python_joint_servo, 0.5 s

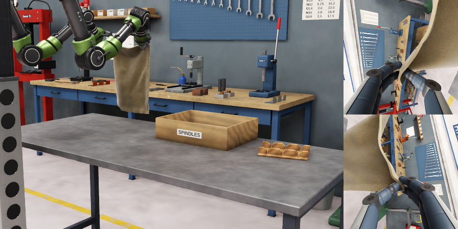R joints 6 15 114 25 -100 -20, 673 -164 441, 85 47 -25, 28 0 96, 0, tips 0 -7 145, 12 4 147, -12 5 148. L joints -20 15 115 -11 -98 15, 673 76 441, 96 0 -28, -28 0 -96, 0, tips 0 10 145, 12 -6 148, -12 -5 148. Torso joints 839. Base. Camera -1070 -1598 458, 80 58 -17, 59 -81 0
right.servo_j([0.112, 0.261, 1.994, 0.428, -1.746, -0.356])
right.gripper.move(0.000)
right.move_thumb(0.000, -0.007, 0.145)
right.move_index(0.012, 0.004, 0.147)
right.move_middle(-0.012, 0.005, 0.148)
left.servo_j([-0.350, 0.264, 2.010, -0.196, -1.705, 0.269])
left.gripper.move(0.000)
left.move_thumb(0.000, 0.010, 0.145)
left.move_index(0.012, -0.006, 0.148)
left.move_middle(-0.012, -0.005, 0.148)
torso.move(0.839)
base.move(0.000, 0.000, 0.000)

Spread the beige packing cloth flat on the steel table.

right.move_thumb(0.000, 0.018, 0.132)
right.move_index(0.012, -0.015, 0.137)
right.move_middle(-0.012, -0.017, 0.136)
left.move_thumb(0.000, -0.013, 0.133)
left.move_index(0.012, 0.015, 0.137)
left.move_middle(-0.012, 0.015, 0.137)
